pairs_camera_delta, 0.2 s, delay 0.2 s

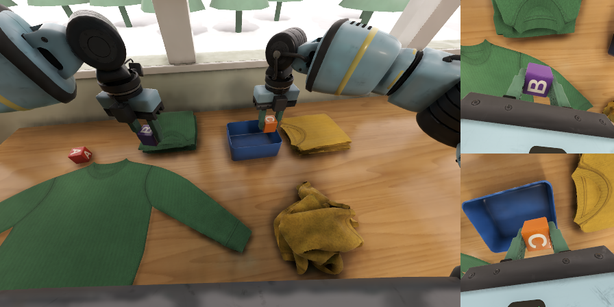R 124 -95 497, 0 65 76, 99 -12 10, 39. L -211 -47 405, 0 64 77, 99 11 -9, 39. Base. Head -1 50. Camera 422, 0 -65 -76

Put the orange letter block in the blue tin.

R: position x=-10 y=+14 z=+30 rotation rx=+0.2 ry=-0.1 rz=+0.0 grip=-14 | L: position x=+0 y=+0 z=+0 grip=-14 | base forward=+0 left=+0 turn_left=+0.0
